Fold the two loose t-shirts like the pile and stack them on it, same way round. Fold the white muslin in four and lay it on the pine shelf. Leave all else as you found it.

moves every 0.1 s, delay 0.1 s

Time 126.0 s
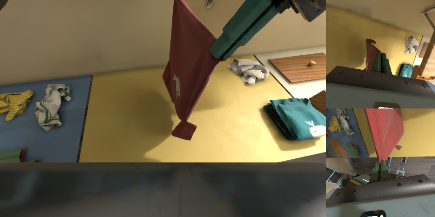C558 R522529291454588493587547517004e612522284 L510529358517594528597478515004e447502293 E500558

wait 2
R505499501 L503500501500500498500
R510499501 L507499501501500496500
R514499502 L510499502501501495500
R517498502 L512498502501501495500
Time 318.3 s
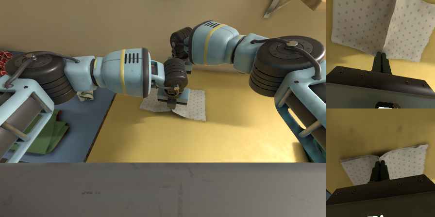C558 R519616361500600498598500480003e563544302 L511616324503599514598500480003e435550301 E500558

R499485498 L500485499
R500484498 L500484498
R500482498 L499482497
R500481498 L499481497
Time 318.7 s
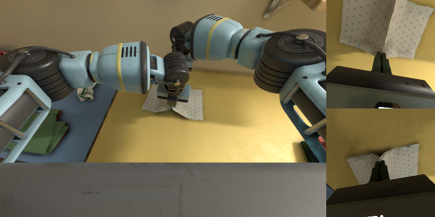C558 R518611361500600498598500480003e565540302 L511611323503599514598500480003e434548302 E500558

R499479497 L499479498
R499478497500501501500 L498478497500501500500
R499476496 L497476497500502501500
R500475495500502501500 L497475496500502501500e497483500
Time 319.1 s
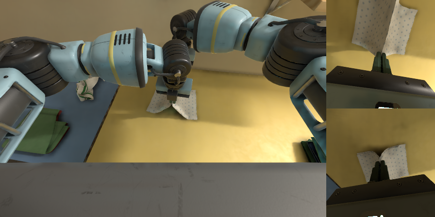C558 R518602359500600498598500479003e567535301 L510602322503599514598500480003e433543302 E500558

R500473495500504500500 L496474495500503501500e497482500
R500472494500505501500 L494473495500505501500e493482499
R500471492500505501500 L493471495500506501500e494485499
R500470492501507502500e511479495 L492470495500507502500e493483498
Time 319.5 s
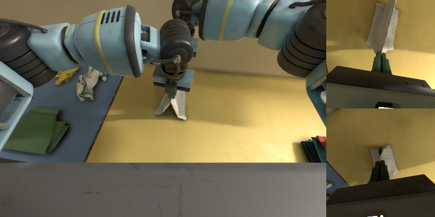C558 R518589357498600499596501474003e572526300 L508588320502599514596501474003e430534302 E500558

R501471492501509503500 L490471497501509503500
R501470493502510504500 L490470499502510503500
R502474494502510504500 L489473501502510504500
R502475496502511504500 L489475503503511505500
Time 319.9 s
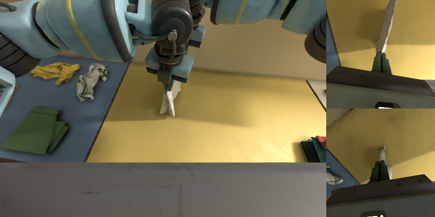C558 R519578354494600501593506463003e577520298 L504577319501599515593505463003e428528301 E500558

R502476496502511504500 L490477504503511505500
R502477497503511505500 L490477505503511504500
R502478497503512505500 L489478506503512504500
R503479498503512505500 L490479506503512505500
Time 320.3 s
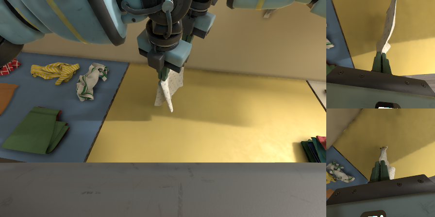C558 R519567352489599506585513449003e583514296 L500567320497598520585513448003e426522299 E500558

R502479498504511505500 L490479507504511505500
R503479498504511505500 L491478508505511505500
R502478499504511505500 L491478508505511505500
R502477499505511504500 L491478509505511505500
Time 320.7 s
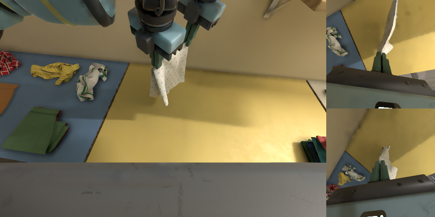C558 R521556351482597515572523434003e589509291 L495556323494596527571524434003e423515297 E500558

R502477500505511504500 L492477510505511505500
R502477500505511505500 L492477510505511505500e496480492
R502477500506511505500 L493476511506511505500e495475489
R502476501506510504500e507485489 L494476512507510504500e495479490
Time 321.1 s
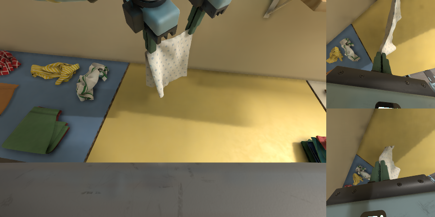C558 R522546351479594526558533426003e594503287 L491546328492593536557534425003e422507294 E500558

R502477501506510504500 L495477512507509504500
R502477502507510504500 L494476512507509504500
R502478502507509504500 L495477512507509504500
R501476502507509504500 L496476513507509504500
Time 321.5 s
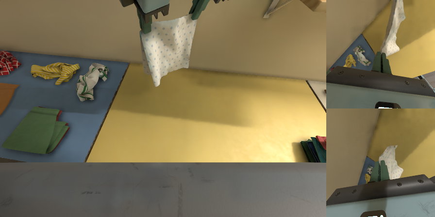C558 R522537351479590538544544422003e596498283 L489536333492588546544545422003e420502291 E500558

R501476502506508504500 L496476513506509504500
R501476503506508503500 L496476513507508503500
R501477504506508503500e500497498 L496477512507508502500
R501477504507508502500e500499499 L497476512507507503500
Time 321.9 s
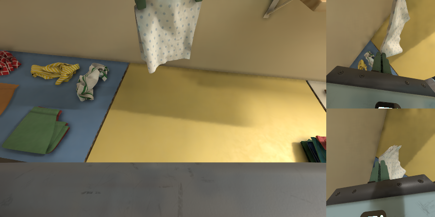C558 R523526352479585549532553422003e596495281 L487526339494583555531554422003e418499289 E500558

R501478504507507502500e499499499 L497476512506507503500
R501476503506506502500e498499500 L498476512506507502500
R500477504506506502500e497497500 L497476512506506501500
R499478505506506502500e496497500 L498478511506505501500e500498499
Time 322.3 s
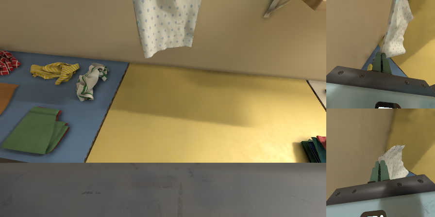C558 R523516354482579559522561424003e595494281 L486515344498577563521562425003e418496287 E500558

R500479505506505502500e495499502 L498481511506504502500
R501480504505505501500e495499501 L499482510505504502500
R501481504505504501500 L499481509505504501500
R500482503505504501500 L499484507504504501500
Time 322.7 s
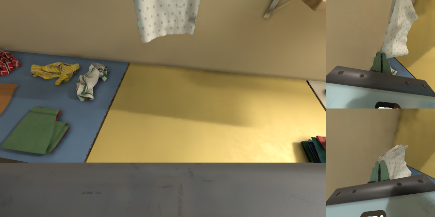C558 R523507355485574566515568428003e593493281 L486506348500572569515568428003e418495286 E500558

R499484503504504501500e495499502 L498486506504503501500
R499487503503503501500e495502504 L499488506503502500500
R500493502e498502502 L499493504502502500500
L500498502
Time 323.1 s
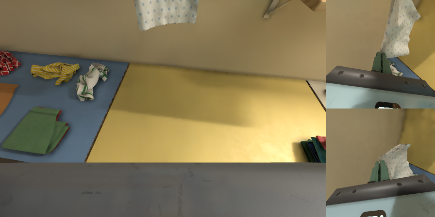C558 R523500357487570570511572431003e592493282 L485500351503569572511572431003e418494286 E500558

R500500500501500500500
R500500500
hold
hold
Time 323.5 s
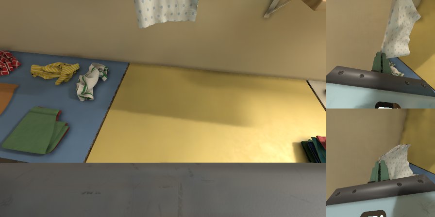C558 R523500357487569571511572432003e592493282 L485500351503568573510572432003e418494286 E500558

hold
hold
hold
hold
hold
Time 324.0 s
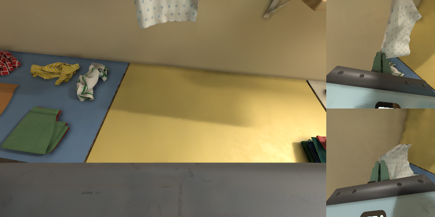C558 R523500357487569571511572432003e592493282 L485500351503569573510572432003e418494286 E500558

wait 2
R500499500 L500499499
R500493499e499499503 L500493499e501497501
R500485498e498495504 L500485498e502491500
R500477498501500500500e497489503 L500478498501500500500e503484498
R500473498e495486502 L500473498e504480497
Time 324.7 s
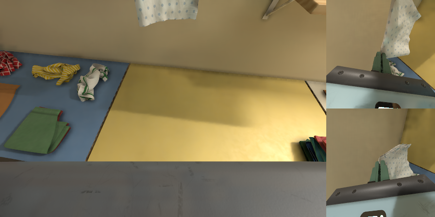C558 R523499357487569571511572432003e591494283 L485499351503568573511572432003e419495287 E500558

R500472498501500500500e495483500 L500472498e504478496
R500476499e497483498 L500476498e503479496
R500479499e497483498 L500479499501500500500e502480495
R500479499e497482497 L500479499e502479494
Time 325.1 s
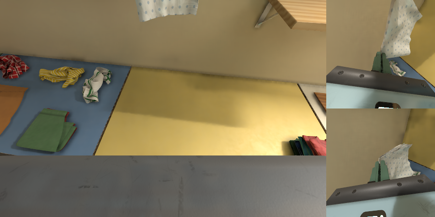C558 R523497360487568572511573433003e590497287 L485498355503568573511573432003e420496289 E500558

R500479499501500500500e497481495 L500479499e502479493
R500480499e497482495 L500481499e503480493
R500483499e496485495 L500483499e502481493
R500482500e495483494 L500481500e503480491
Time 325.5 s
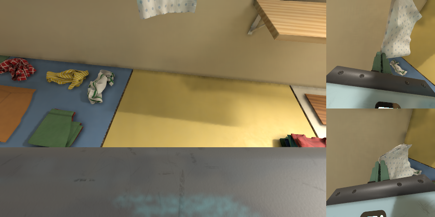C558 R523498367487568572511574433003e588499292 L485499361503567574510573433003e421496292 E500558

R500483501e494483493 L500482501e504481491
R500488502e494488494 L500488502e505486492
R500493503499500500500e492490493 L500493503499500500500e506488491
R500498505499501500500e492493493 L500498505499500500500e506490491
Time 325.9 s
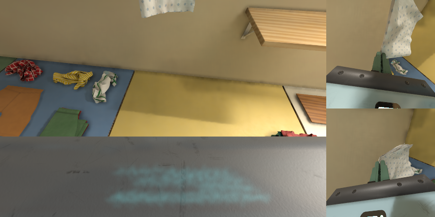C558 R523501376487568572511573433003e585502297 L485501370503567574510573433003e423498297 E500558

R500507506498501500500e494501498 L500507506498500500500
R501511505498500500500
R500502502
hold
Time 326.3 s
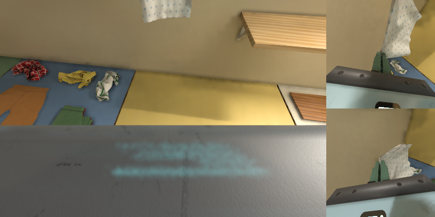C558 R523508383487570570511571431003e583507302 L485508377503569572510571431003e424502301 E500558

hold
hold
E500496
E500476
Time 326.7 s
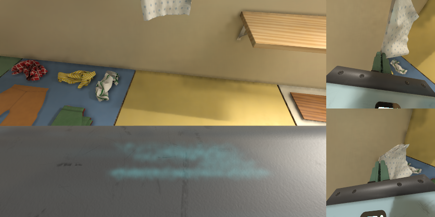C558 R523506383487570571511572431003e583506302 L485506377503569573511572431003e424501301 E500558

L500499500 E500447
E500418
E500405
E500414
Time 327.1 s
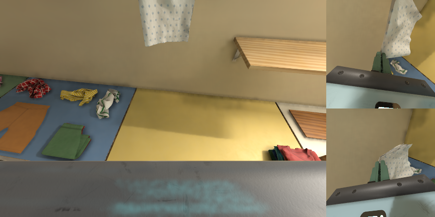C548 R523510380487570571511572431003e583510299 L485510374503569572510572431003e424505299 E500548

E500442
hold
hold
hold
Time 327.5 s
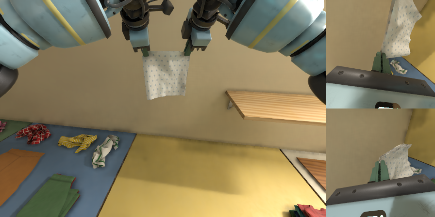C530 R524516377488570571510572431003e583516296 L486516372503569572510572431003e424512296 E500530

hold
hold
hold
hold
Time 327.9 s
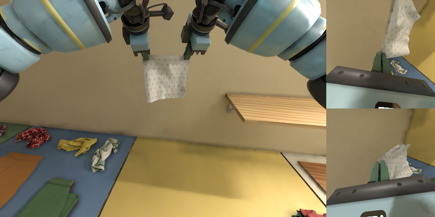C530 R524516377488570571510572431003e583516296 L486516372503569573510572431003e424512296 E500530

hold
hold
hold
hold
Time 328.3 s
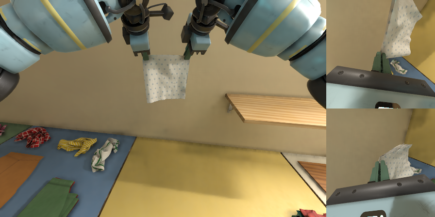C530 R524516377488569571510572431003e583516296 L486516372503569573510572431003e424512296 E500530

hold
hold
hold
hold
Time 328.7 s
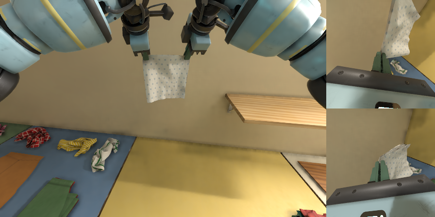C530 R524516377488569571510572431003e583516296 L486516372503569573510572431003e424512296 E500530

hold
hold
hold
hold
